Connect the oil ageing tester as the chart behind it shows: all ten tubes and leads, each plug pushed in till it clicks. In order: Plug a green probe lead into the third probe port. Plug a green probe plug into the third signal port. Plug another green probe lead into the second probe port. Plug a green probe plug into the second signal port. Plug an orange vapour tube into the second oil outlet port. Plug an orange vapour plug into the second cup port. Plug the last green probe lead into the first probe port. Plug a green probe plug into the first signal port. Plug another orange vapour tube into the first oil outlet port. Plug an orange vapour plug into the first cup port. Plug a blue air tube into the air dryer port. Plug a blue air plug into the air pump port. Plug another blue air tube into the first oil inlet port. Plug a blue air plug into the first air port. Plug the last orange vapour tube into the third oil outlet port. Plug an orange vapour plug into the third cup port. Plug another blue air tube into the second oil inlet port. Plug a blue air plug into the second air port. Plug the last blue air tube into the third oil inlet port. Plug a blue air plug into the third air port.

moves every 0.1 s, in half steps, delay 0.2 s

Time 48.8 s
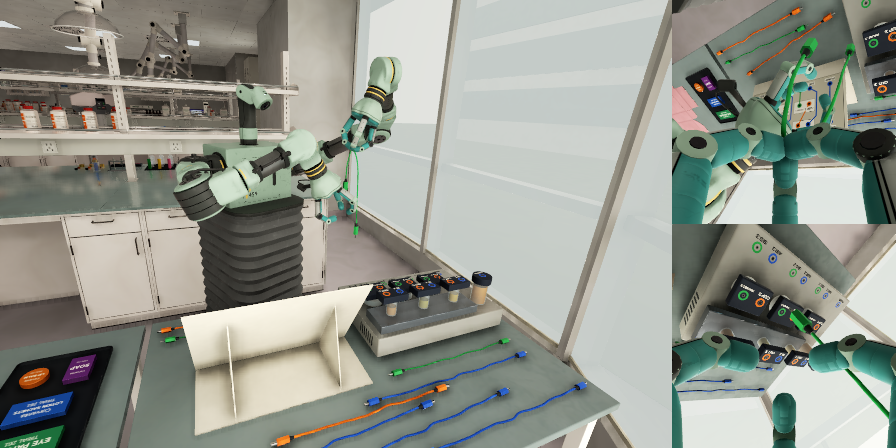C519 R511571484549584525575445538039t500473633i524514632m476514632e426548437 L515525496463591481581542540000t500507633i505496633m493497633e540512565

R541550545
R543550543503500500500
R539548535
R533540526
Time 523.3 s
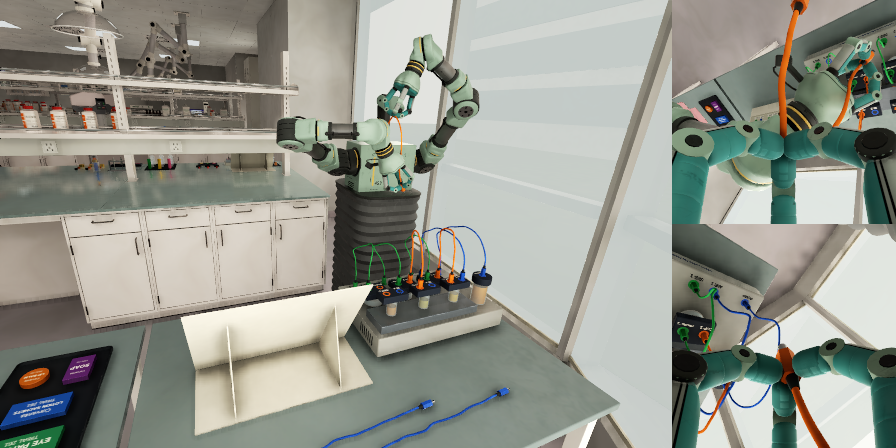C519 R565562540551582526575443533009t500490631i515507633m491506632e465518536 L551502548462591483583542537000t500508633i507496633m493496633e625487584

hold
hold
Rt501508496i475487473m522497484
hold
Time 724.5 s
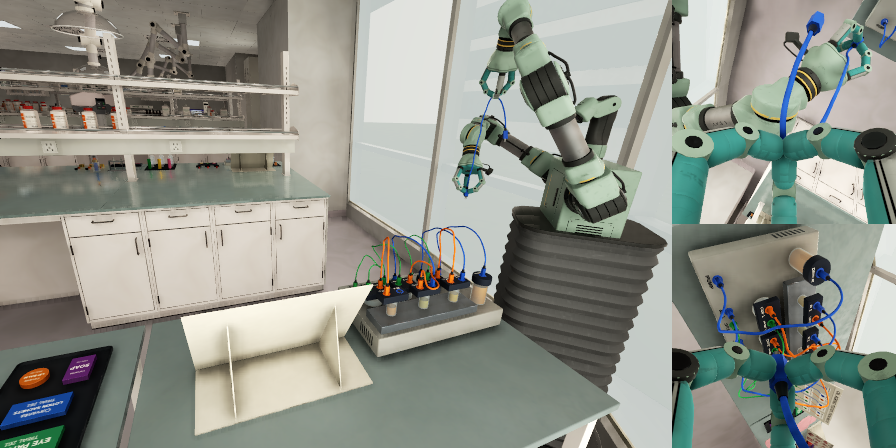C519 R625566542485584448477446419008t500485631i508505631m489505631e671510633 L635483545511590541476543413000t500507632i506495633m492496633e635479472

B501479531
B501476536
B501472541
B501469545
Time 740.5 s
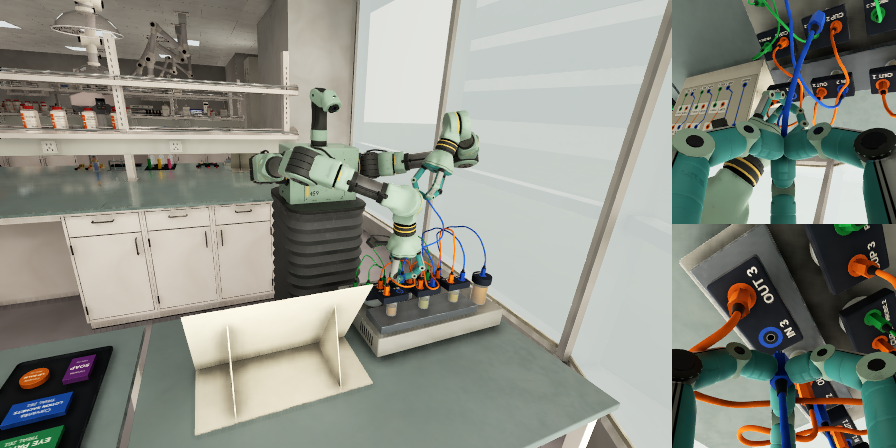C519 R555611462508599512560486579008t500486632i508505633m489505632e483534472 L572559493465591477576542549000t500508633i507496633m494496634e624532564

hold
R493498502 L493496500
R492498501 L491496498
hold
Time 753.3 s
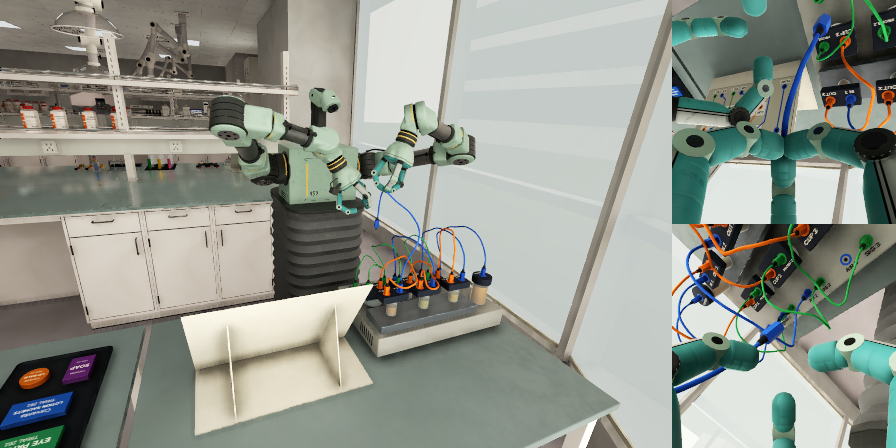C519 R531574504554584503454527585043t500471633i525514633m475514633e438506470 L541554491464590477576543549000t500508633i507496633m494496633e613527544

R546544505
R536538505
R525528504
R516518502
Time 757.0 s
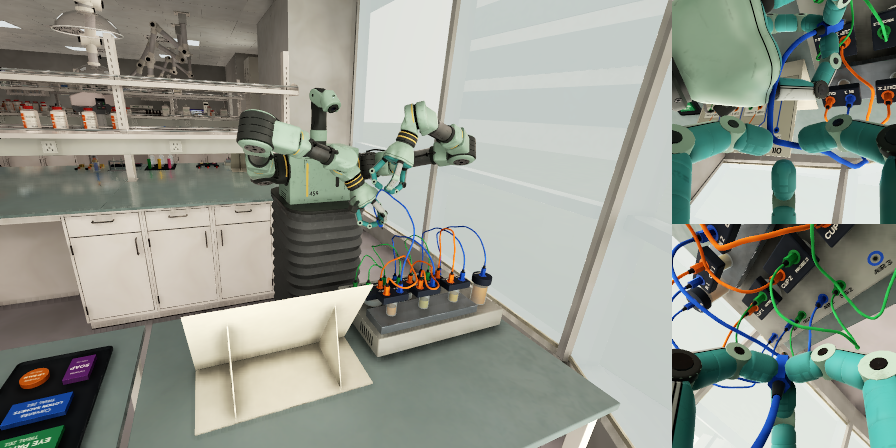C519 R542585504555584503454528584008t500486631i509505632m489506632e453513468 L541554491464590477576543549032t500525633i520488632m479488632e613527544

Lt500499500
hold
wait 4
L500496503
Rt500508496i485493487m516491487 L505494506
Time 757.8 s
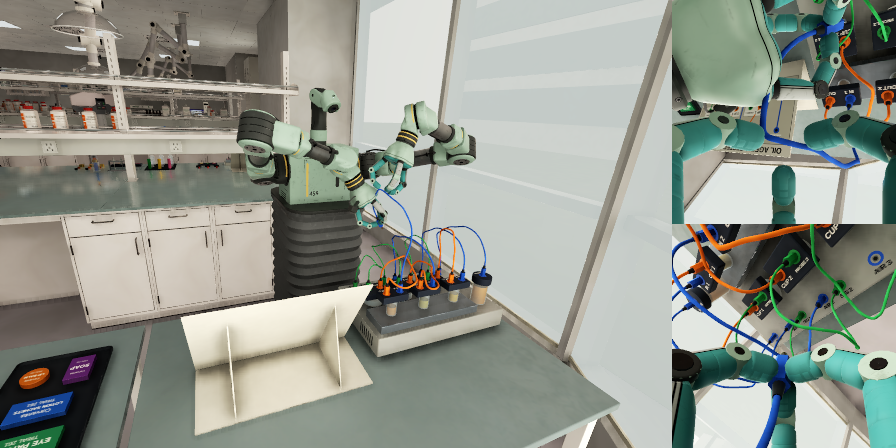C519 R542585504555584503454528584008t500487631i509505632m489506632e453513468 L541554491464590477576543549032t500524633i521488632m479488632e613527544

L515490514
L527486521501500498500
L535486527502502494500
L538486529507502488500
L536492528511504479500
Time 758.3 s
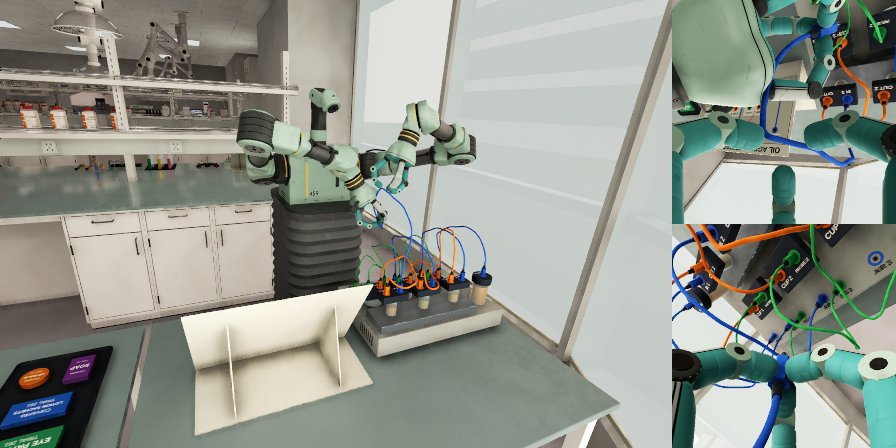C519 R542585504555584503454528584008t500486631i509505632m489506632e453513468 L545553493465591477576542549032t500524633i521488633m479488632e615526548

L533496526519504469500
L530500523522506464500
L529500522524506463500
L525500520520504467500
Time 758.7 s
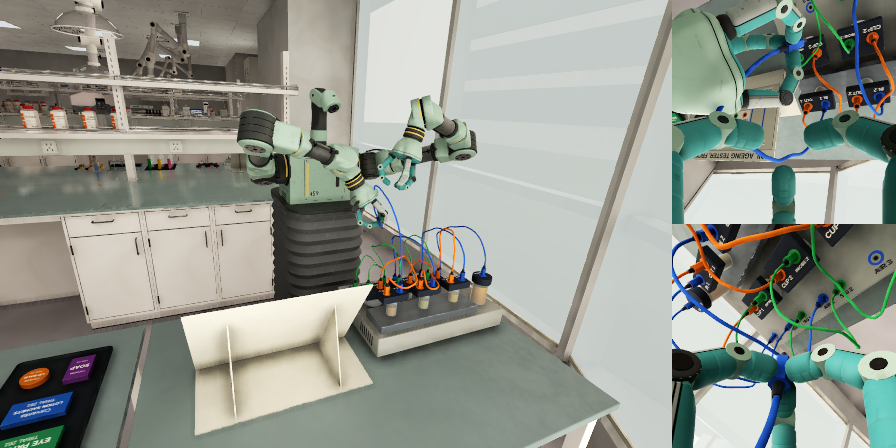C519 R542585504555584503454528584008t500486631i509505632m489506632e453513468 L551552497475595484581530550032t500524633i521488633m479488632e614520550

L519500517515504474500
L511500511509502482500
hold
hold
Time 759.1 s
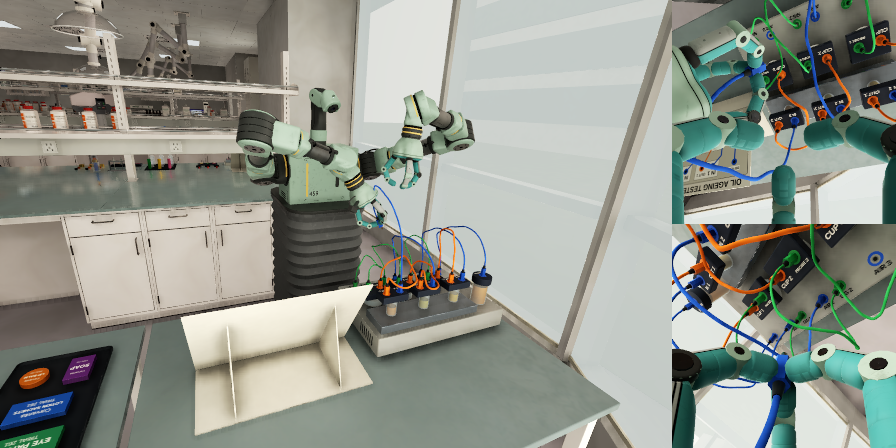C519 R542585504555584503454528584008t500486631i509505632m489506632e453513468 L556553500491599495586510550032t500524633i521488633m479488632e610513549

L499498502
hold
hold
L511494509500502500500t500499499i498501499m502501499
L526490515500506500500t500496498i495503497m505503497
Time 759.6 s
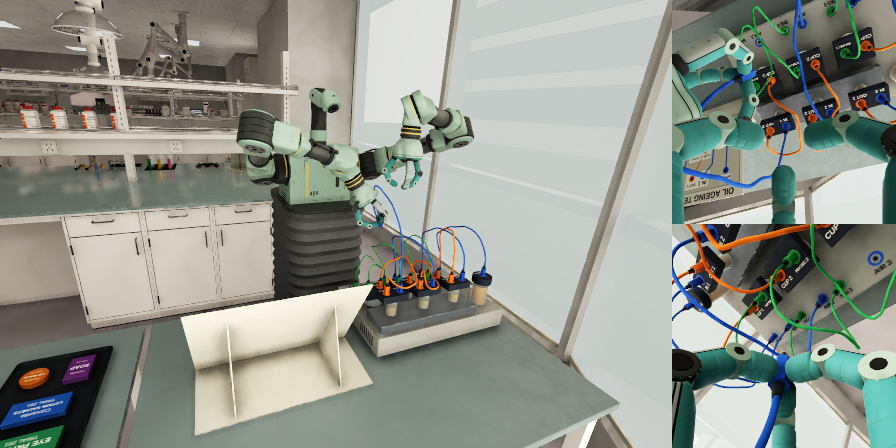C519 R542585504555584503454528584008t500486631i509505632m489506632e453513468 L557553500494600496586507550032t500524633i521488633m479488632e609512549

R495502504500504503500 L556484528499510502500t500499499i498501499m502501499
R494508505501508506500t500507497m517491486 L578478537499514502500t500500501i501499501m499500501
R488520509503518512500 L580480537500512503500
R486532512504528518500 L565482530499510502500
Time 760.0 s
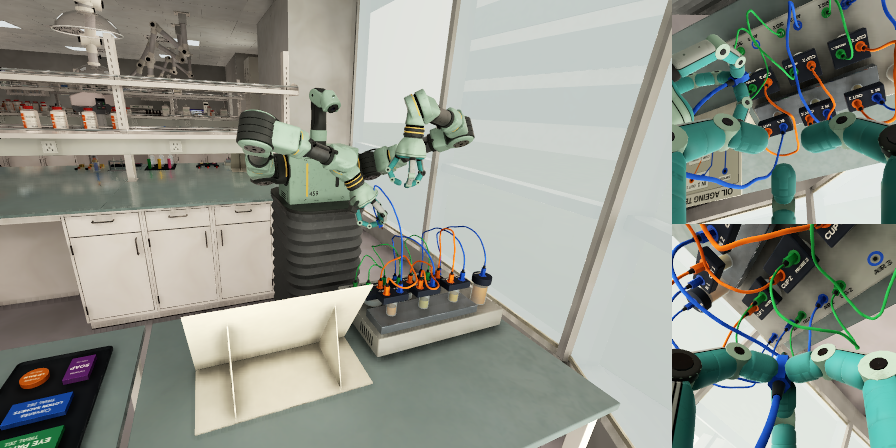C519 R542585504554584502455527585008t500486631i509505632m489506632e454513469 L562552503494600496588507547026t500522631i518490631m482489631e613512555

R480540513503534522500i484494486 L537490518
R477546513505538524500e556496515 L514492508500504500500
R477546513505540524500 L500496503
R477546513505540524500
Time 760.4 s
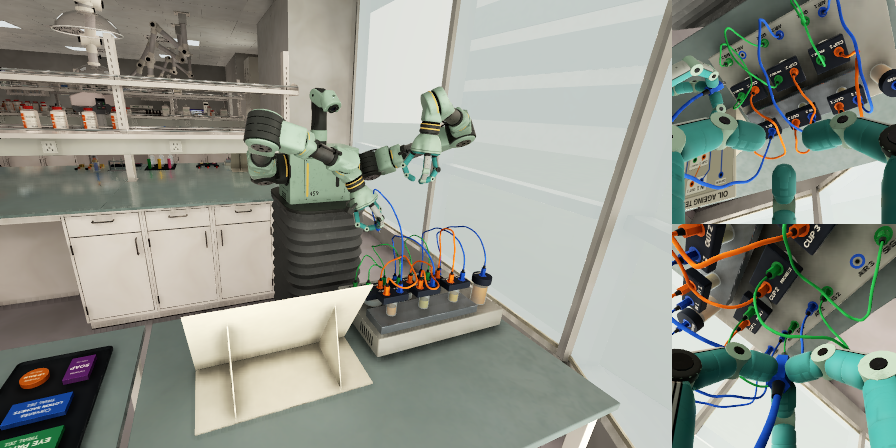C519 R540590506546589497465522591008t500486631i509505632m489506632e460512470 L572550507492600496590509542030t500523633i520488632m480489632e617513563

R477546513505540526500
R478548516505540526500
R478546516506540525500
R476548515505540524500
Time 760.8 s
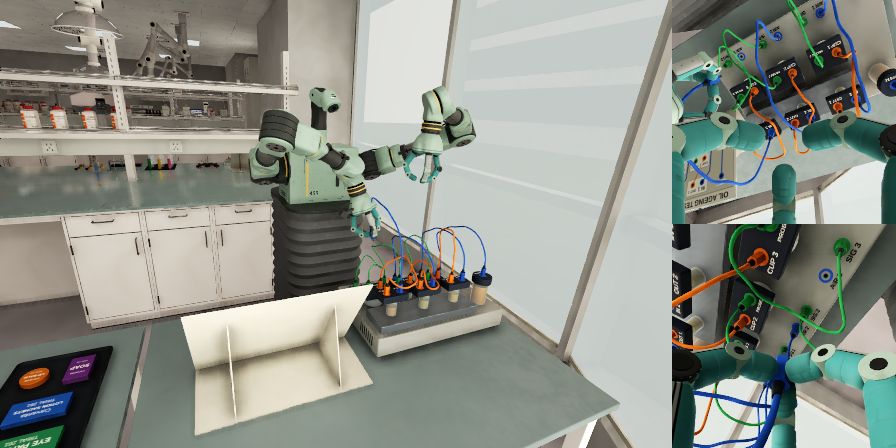C519 R536598507532594491483515597008t500486631i509505632m489506632e470513473 L572549507492600497591509542030t500523633i520488632m480489632e617512563

R476552512505538524500
R476558512504534521500
R479574511504526518500e544550501
R479592511503518512500e541566496
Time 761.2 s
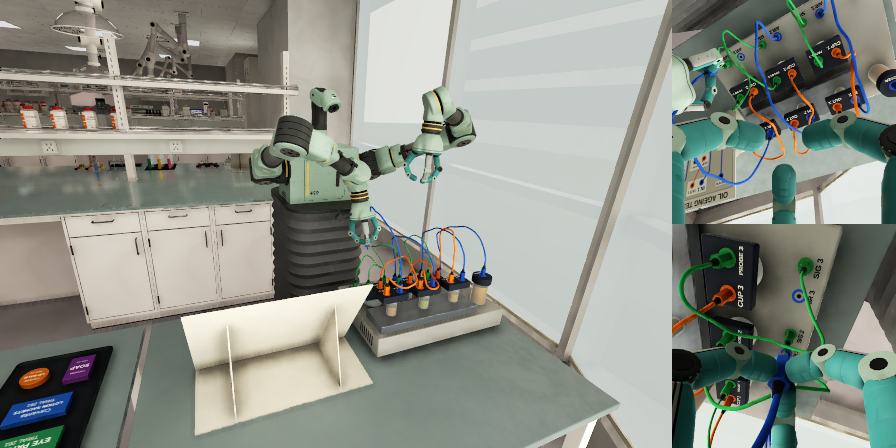C519 R532607509516598488503512599008t500486631i509505632m489506632e478517474 L572550507492600497590509542030t500523633i520488632m480489632e617512563

R484606508e538576494
R492608504t500511493i485491487m516491487e532582492
R506594492
R519574485
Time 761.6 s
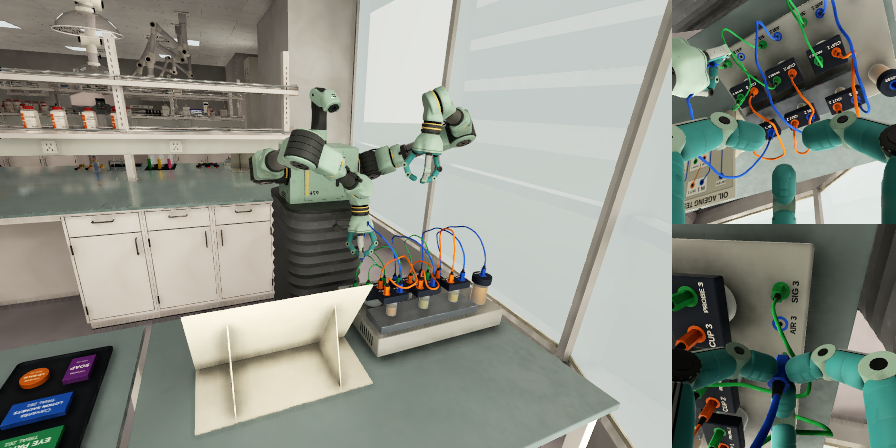C519 R529622510508599488513511599008t500486631i509505632m489506632e484528474 L572550507492600497590509542030t500523633i520488632m480489632e617512562

R523550480
R521530483
R513514490
hold
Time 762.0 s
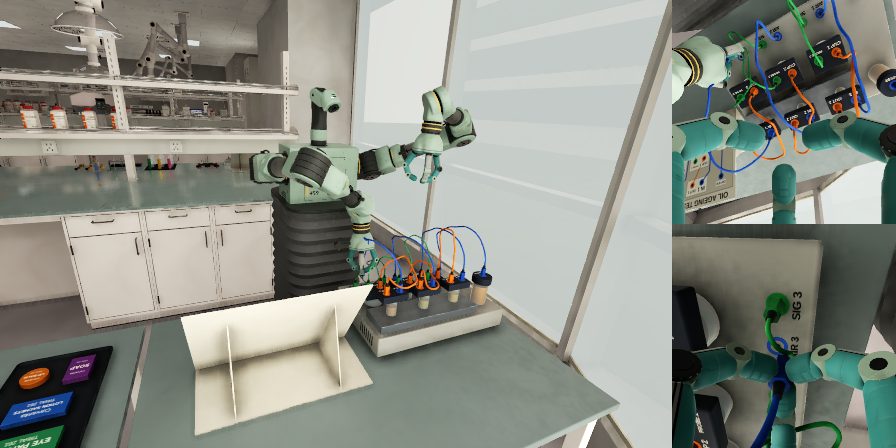C519 R532634508508599489513510599008t500487631i509505632m489506632e487537474 L572550507492600497590509542030t500523633i520488632m480489632e617512562

hold
hold
hold
hold
hold
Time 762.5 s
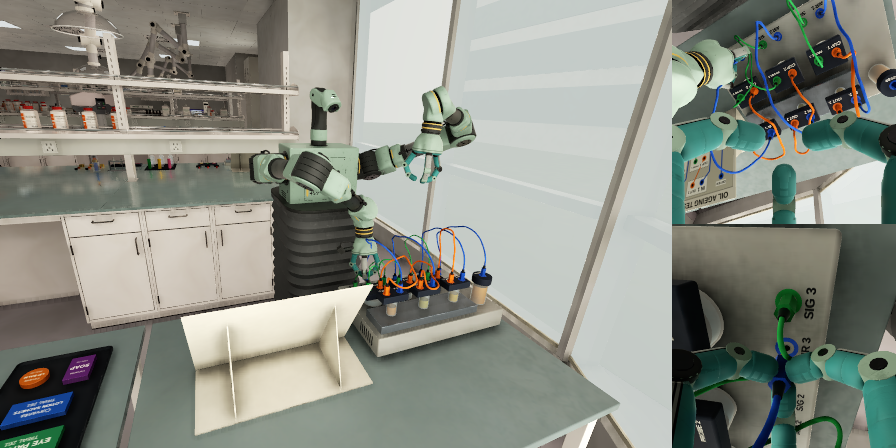C519 R534635507508599488513511599008t500487631i509505632m489506632e487538474 L572550507492600497590509542030t500523633i520488632m480489632e617512563

L496498499
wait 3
R502504501504500501500
R506510502507500500500
R506514502
R503514502504500501500
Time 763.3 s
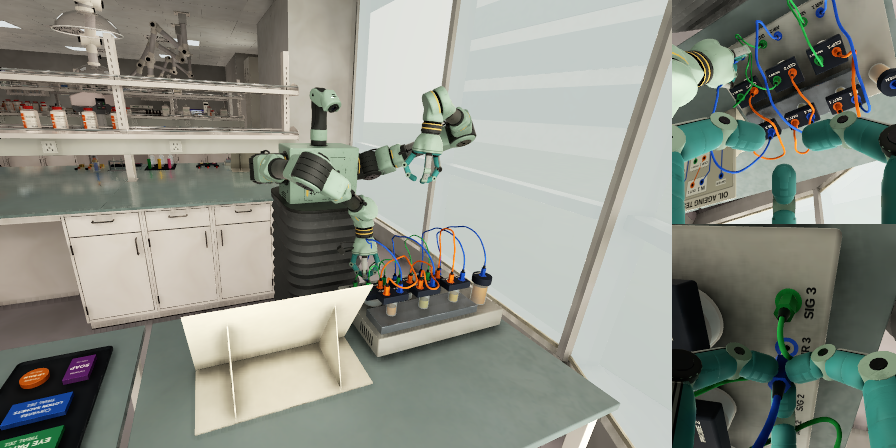C519 R534636507508599490513509599008t500487631i509505632m489506632e487539473 L572550507492600497590509542030t500523633i520488632m480489632e616512562

R500514500
R499512502
R498512503
R498512503
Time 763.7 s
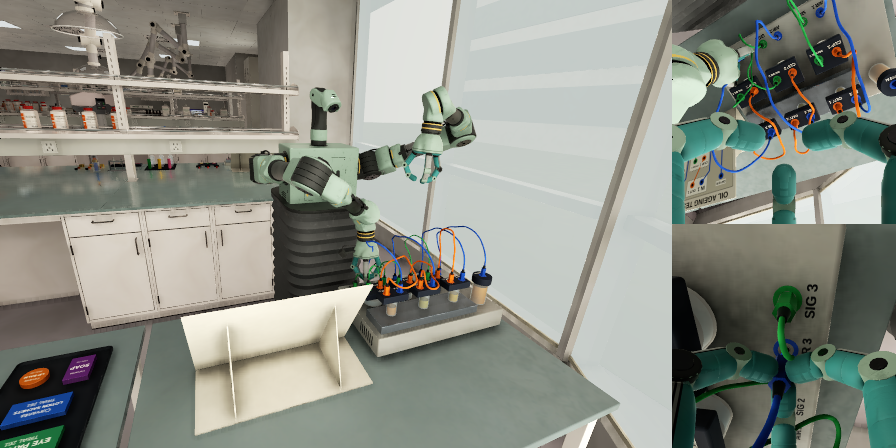C519 R535639507507599492513507599008t500487631i509505632m489506632e487541473 L572550507492600497590509542030t500523633i520488632m480489632e616512562

R497512500
R497510500
Rt500511493i484491486m517490486
Rt500513492i482489484m519489484
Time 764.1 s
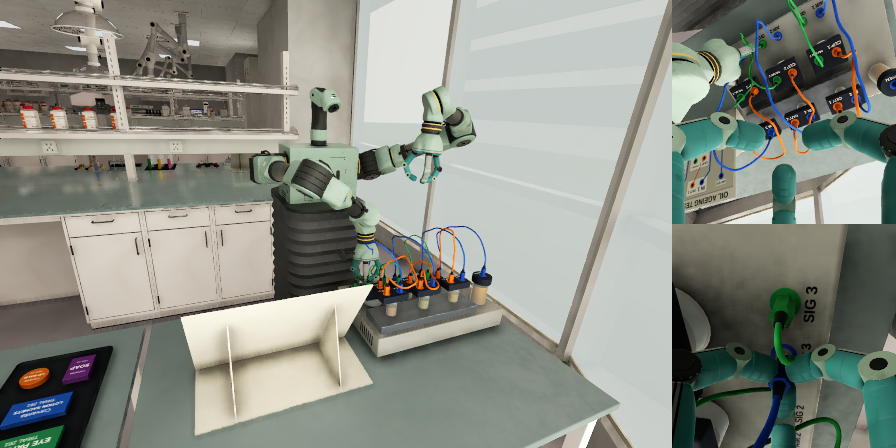C519 R535640507507599492512507599008t500487631i509505632m489506632e488543473 L572550507492600497590509542030t500523633i520488632m480489632e616512562

R497504500t500514491i480488482m521488482
Rt500515490i479488480m522488480
hold
hold
R497508500
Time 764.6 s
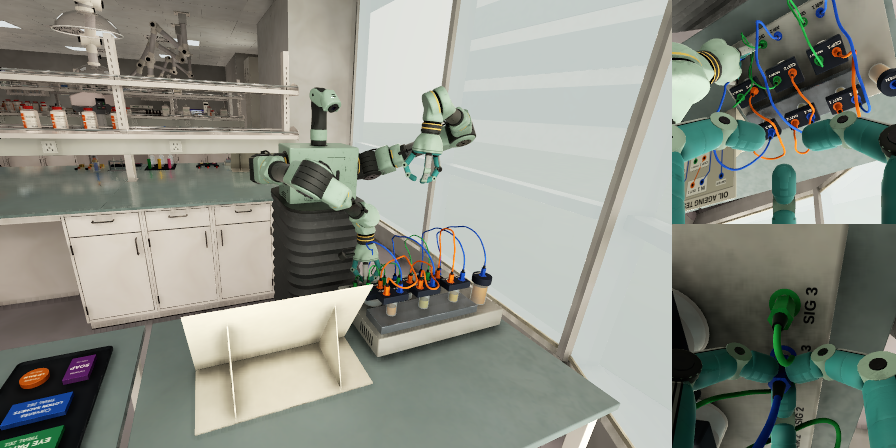C519 R535641507507599492512507599008t500487631i509505632m489506632e488543473 L572550507492600497590509542030t500523633i520488632m480489632e616512562

R497514500
R497522500
R497524500
R497524500
R497516500
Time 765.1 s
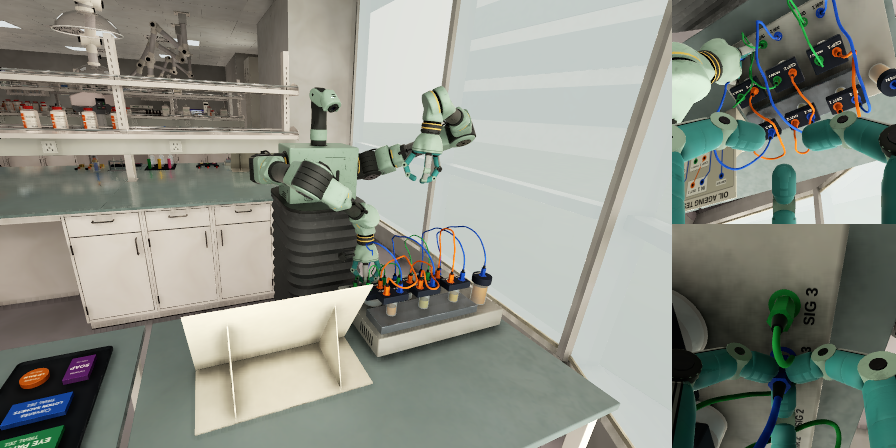C519 R535642507507599492513507599008t500487631i509505632m489506632e488545473 L572549507492600497591509542030t500523633i520488632m480489632e616512562

R497508500
R497502500
R497500500
hold
hold
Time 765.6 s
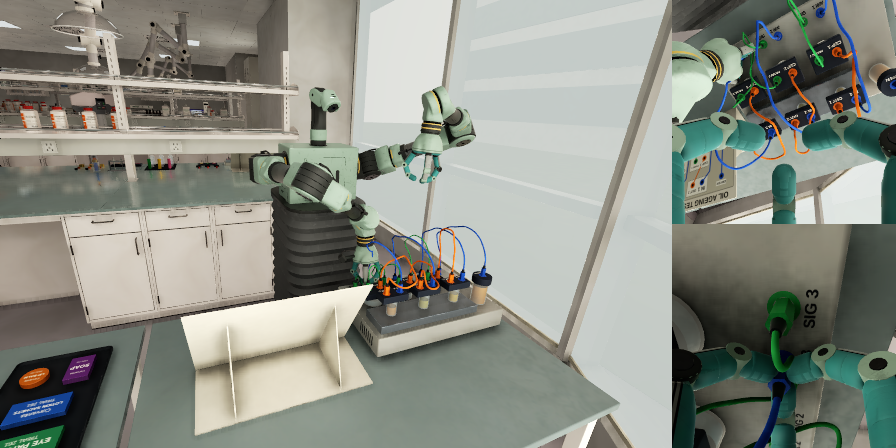C519 R535643507507599492513507599008t500487631i509505632m489506632e488545473 L572550507492600497590509542030t500523633i520488632m480489632e617513562

hold
R497500500t500513491i481489483m520489483 L496496502
Rt500506496i491495491m511494491e502496501
Rt500497501i503502499m499501499
R497498500t500494502i508505501m494504501
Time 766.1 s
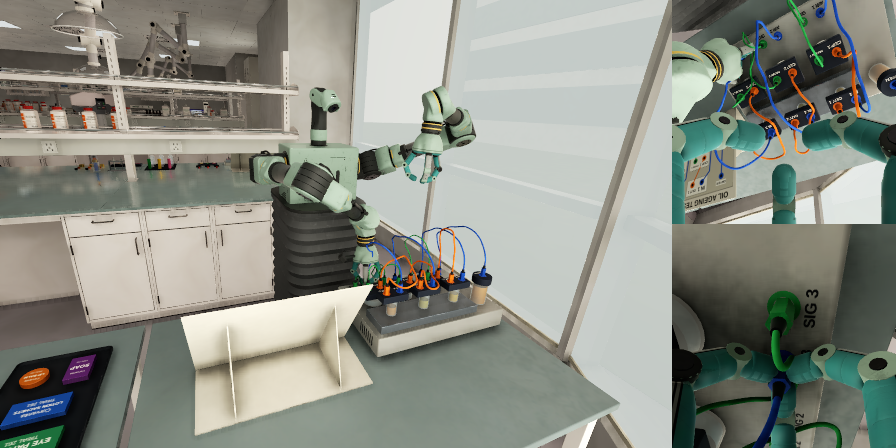C519 R535643507507599492513507599008t500487631i509505632m489506632e488545473 L572549507492600497590509542030t500523633i520488632m480489632e616512562

R496492502t500493502i509505501m493504501
R496484502i509505502m493504501
R492470504t500499500m498501500
R485460509i504502501
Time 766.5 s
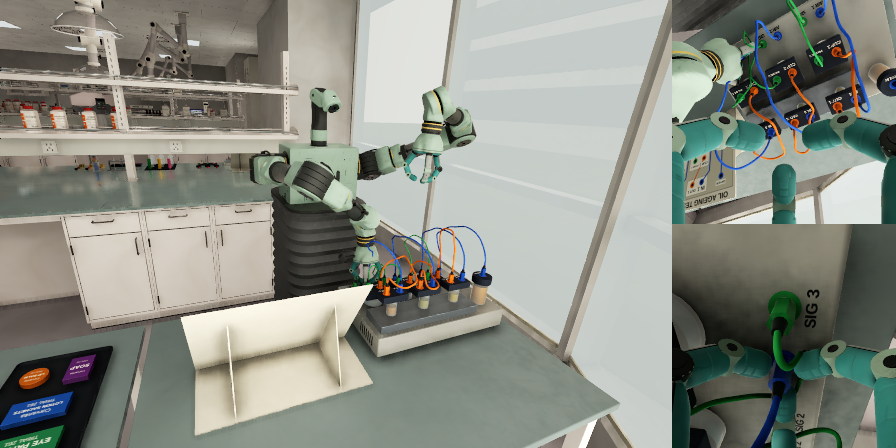C519 R535642507507599492512507599023t500480633i517510632m483510633e488543473 L572549507492600497590509542030t500523633i520488632m480489632e616512562

R473450519i501500500
R460444530i498499500
R456434534
R458422531
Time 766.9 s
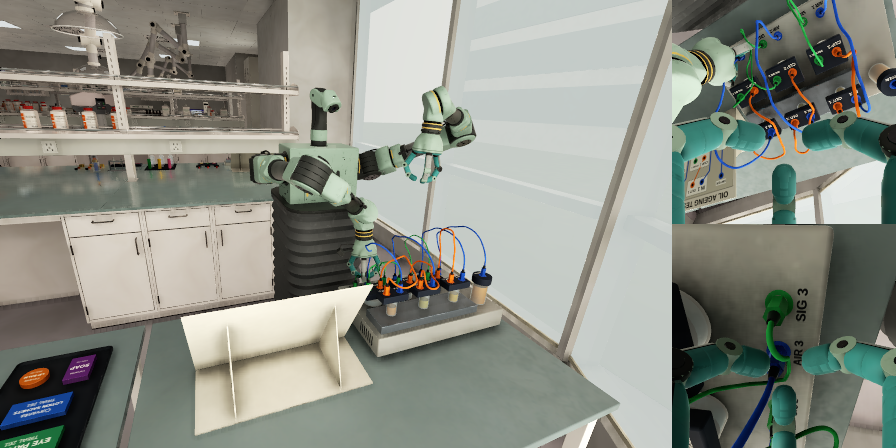C519 R532635510507599492513507599025t500480632i519511633m483510632e486538473 L572549507492600497590509542030t500523633i520488632m480489632e616512562

R471402521e474422505
R483384512
R491372505
R495374504
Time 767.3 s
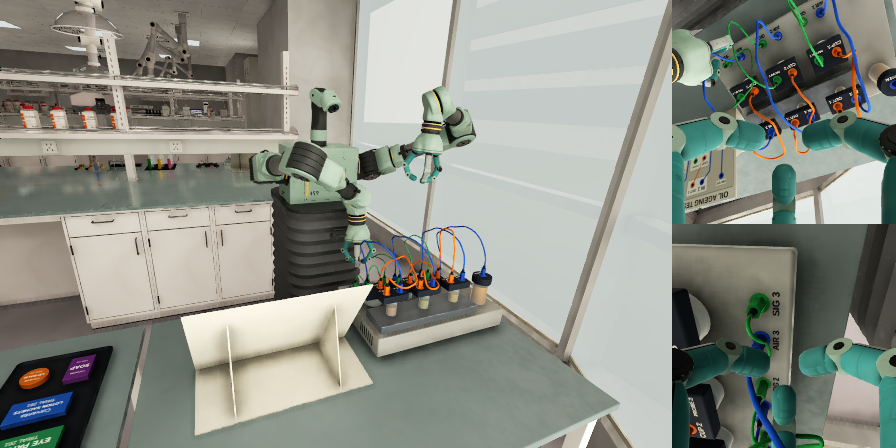C519 R527621513507599492513507599024t500480632i517510633m483510632e483527473 L572549507492600497590509542030t500523633i520488632m480489632e616512562

R496396502
R496424502
R497456500
R499478502
